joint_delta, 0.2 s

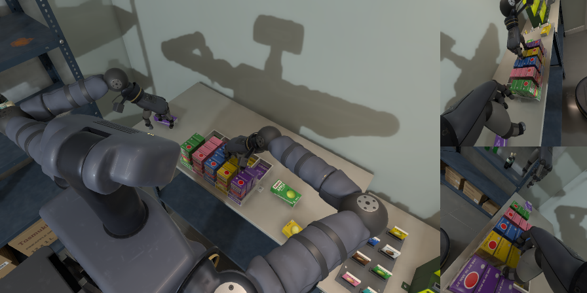R joints 92 23 -99 98 103 -45 -21, 466 61 103, 1 1 -100, 0 100 1, 30, tips 15 15 124, 15 75 125, 7 45 64, -10 41 58, -22 42 52. L joints 111 99 -102 127 106 -64 -21, 380 336 180, 0 0 -100, -67 74 0, 37, tips 15 -11 124, 15 -83 125, 6 -43 74, -10 -40 66, -22 -39 59. Torso joints 718. Camera -4 -269 877, 49 42 -77, 64 -77 -1

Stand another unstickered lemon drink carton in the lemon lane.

R499497498497500498499503t500498500i500503500m500500500r500501500l501499500 L500499500499501500499501t500500500i500500500m500499500r500499499l500500499
